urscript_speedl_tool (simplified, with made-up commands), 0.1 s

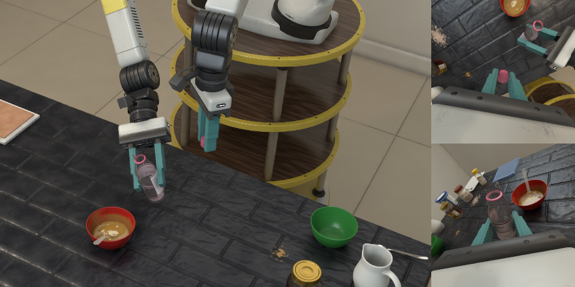R -80 1076 1192, 15 49 -86, -95 30 0, 44. L 41 939 1182, 0 100 0, -36 0 93, 26. Camera 1164, 4 62 78, 100 -6 0

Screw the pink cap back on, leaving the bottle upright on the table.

right: speedl(in_tool([-0.077, 0.055, -0.038, -0.18, 0.19, -0.89]), a=5)
right: rq_move(176)
left: speedl(in_tool([0.172, 0.118, 0.024, -0.03, -0.01, 0.13]), a=5)
left: rq_move(254)
